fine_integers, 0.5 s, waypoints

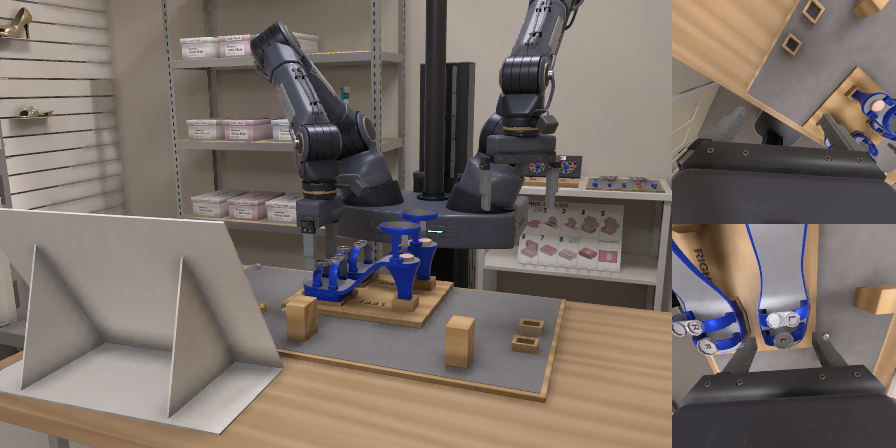R 499 -82 881, 0 0 -100, 100 0 0, 80. L 401 270 994, 0 0 -100, 50 -87 0, 110. Base. Camera 1524 409 1199, -89 -40 -22, -40 91 -2
49857,-8202,88104,22221,22167,-62,7958,40099,26999,99398,30318,8088,33,10960,0,0,0

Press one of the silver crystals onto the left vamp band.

52854,-12457,91567,24857,19175,-64,3958,40093,26978,99405,30323,8089,37,10960,13,-17,2
